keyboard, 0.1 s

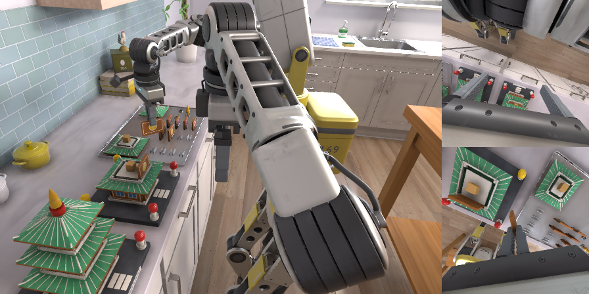R -194 413 762, 0 100 1, -54 -1 84, 6. L 13 283 410, 0 100 0, -2 0 -100, 110. Base. Camera 1516, 2 55 84, 100 -4 0

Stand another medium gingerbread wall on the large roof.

R> a7 r5 s26 e7
